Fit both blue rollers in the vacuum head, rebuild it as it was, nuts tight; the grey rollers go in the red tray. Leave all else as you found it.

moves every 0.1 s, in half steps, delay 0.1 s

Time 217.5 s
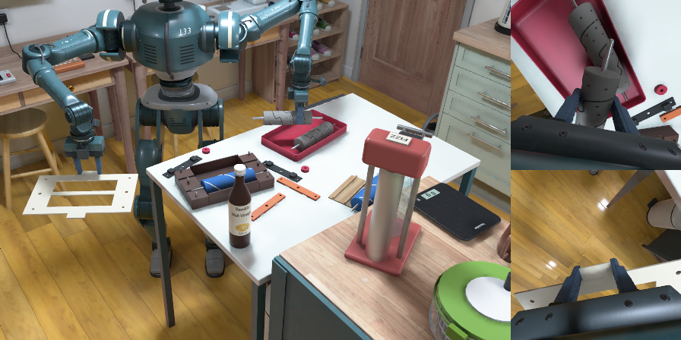C535 R373749597500600499600500506049e327680655 L544750690501600500509500400051e546657756

L563500577500426500500e458482549
L558502570500432500500
L542504552500450500500
L527504531500468500500
L512504514500486500500
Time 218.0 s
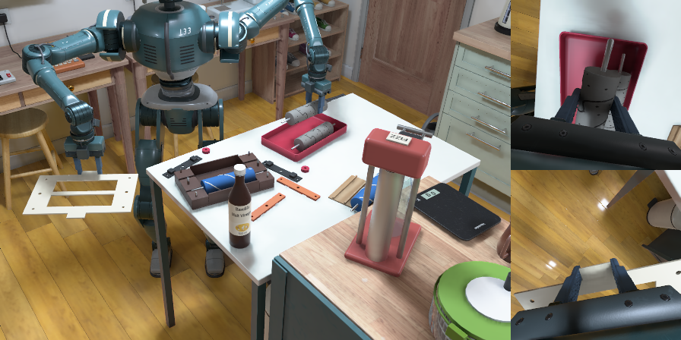C535 R373749597500600499600500506049e327680655 L559750709501600501566500425051e537652767

hold
L500500500500500500500
hold
L497500500
L487504501
L476514500499500502500
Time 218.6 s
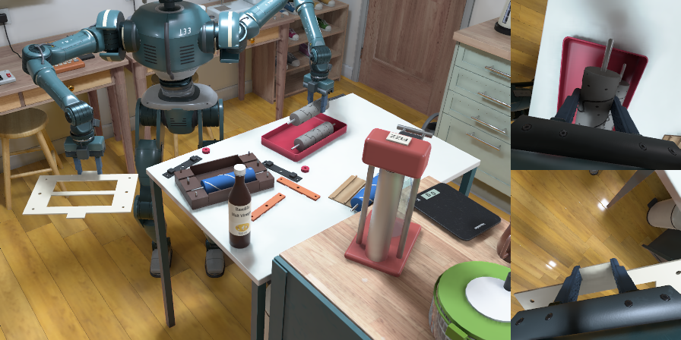C535 R373749597500600499600500506049e327680655 L561751711501600501570500429051e536652767

L460526498
L450538499e509508494
L460542498499502502500
L477542498
L492542501
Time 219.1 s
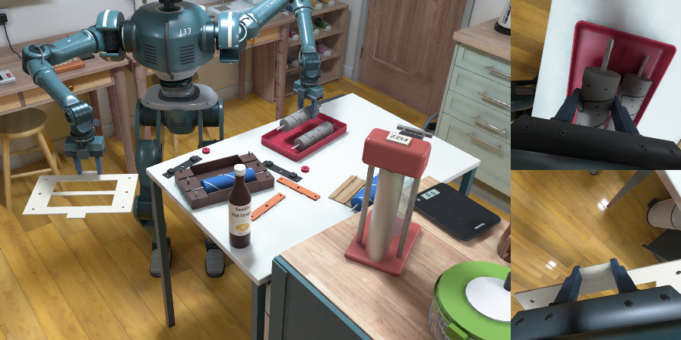C535 R373749597500600499600500506049e327680655 L551759710500600500570500429051e538653766

L499542502
L500538500
L500530500
L500516500
hold
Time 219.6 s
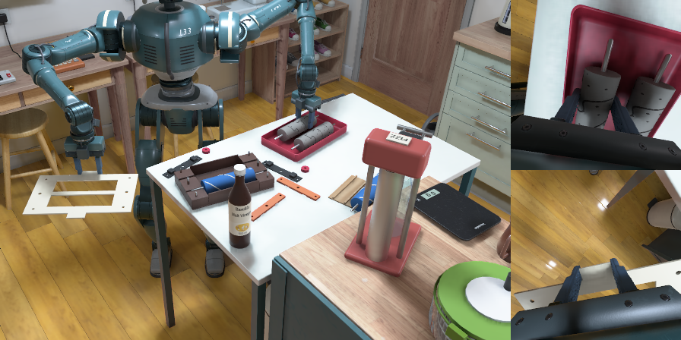C535 R373749597500600499600500506049e327680655 L550769711500600500570500428051e544658761

hold
L500502500500498500510
L500502500500500500508
hold
hold
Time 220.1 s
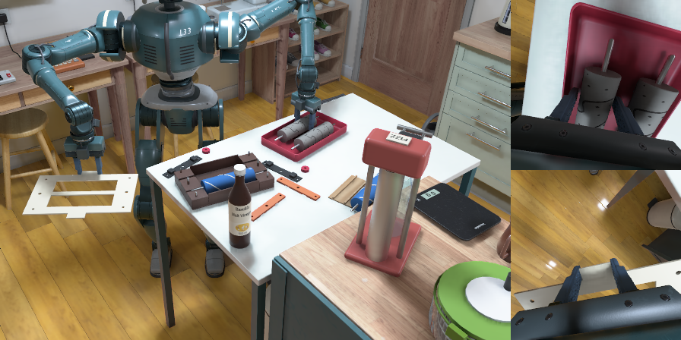C535 R373749597500600499600500506049e327680655 L550770710500600500570500429060e544658760

L500498500
L500486500
L499472502
L499460502
L501452498e473482528
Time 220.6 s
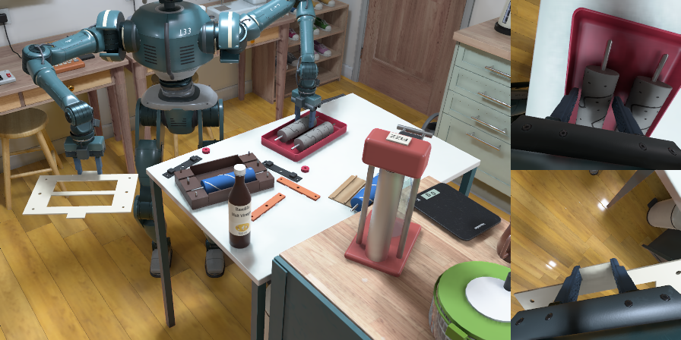C535 R373749597500600499600500506049e327680655 L550766711500600500570500428059e543656762

L503436492498500499500
L509426480497498498500
L522436452496498495500
L538456422495498494500
L549480400493496493500e552528451
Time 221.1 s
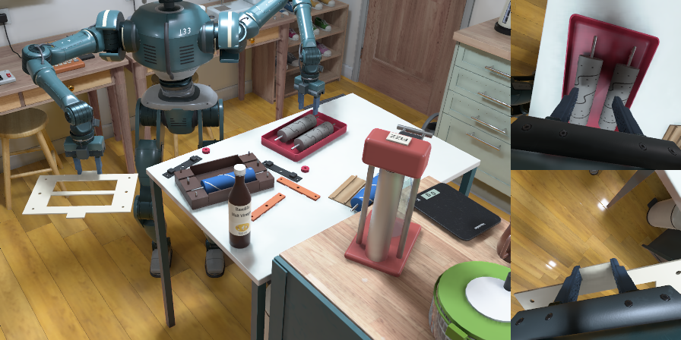C535 R373749597500600498600500506049e327680655 L553750703503600498570496429059e537652766

L554492389493494490500e561540438
L555498387491494489500e559544431
L554500389491496489500e551544428
L555500387491496489500e546546425
L555500387491496489500e540550423
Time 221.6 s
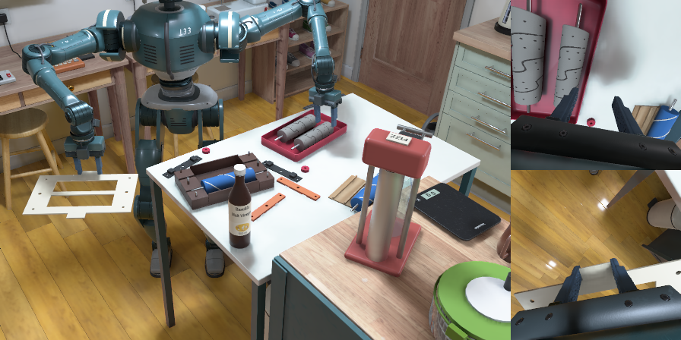C535 R373749597500600498600500506049e327680655 L567748674512599491573485433059e551661750

L555498387491496489500e534554421
L555498387491496489500e527558424
L556498390490496490500e521564422
L557498388490496490500
L556498386489496487500
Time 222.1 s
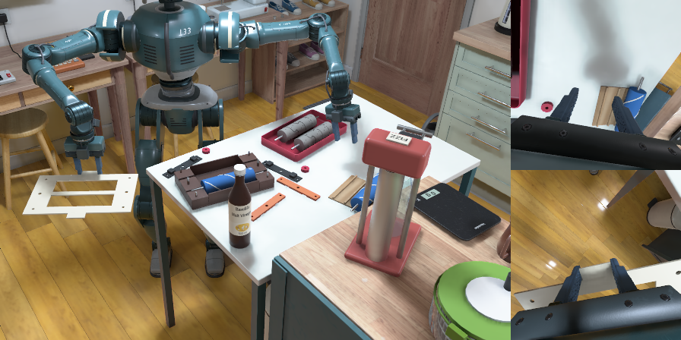C535 R373749597500600498600500506049e327680655 L581748644521596484574474438059e559676729

L555500387489496487500
L553504393491496489500
L549508403491496489500
L535518434
L520522465496500495500
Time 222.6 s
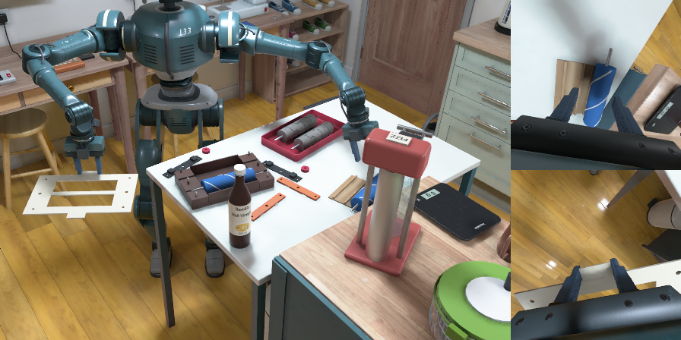C535 R373749597500600499600500506049e327680655 L594750617529593477574463443059e558692704

L511514488498500496500
hold
hold
L500500500
L503504500
L507514497498500499500
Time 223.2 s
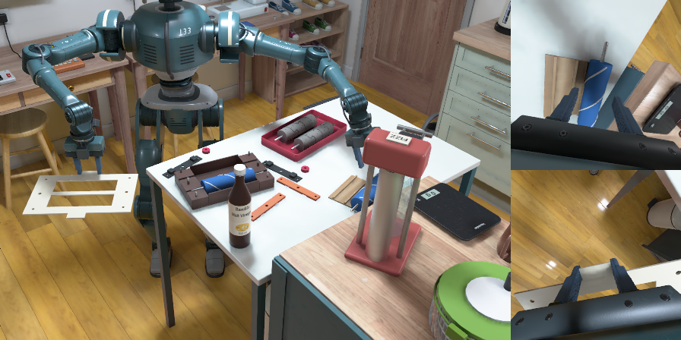C535 R373749597500600499600500506049e327680655 L595752614531592476573461444059e556695699

L511526495
L514538490
L518546488
L519550487501502498500
L519552487
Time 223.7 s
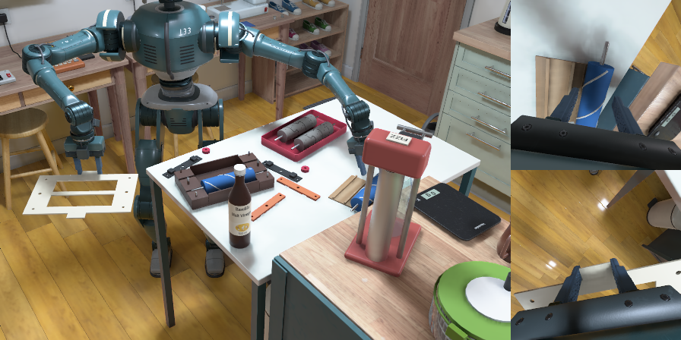C535 R373749597500600499600500506049e327680655 L598760612531592476573461444059e554698695

L515544489
L512532494
L508518496498498499500
hold
hold
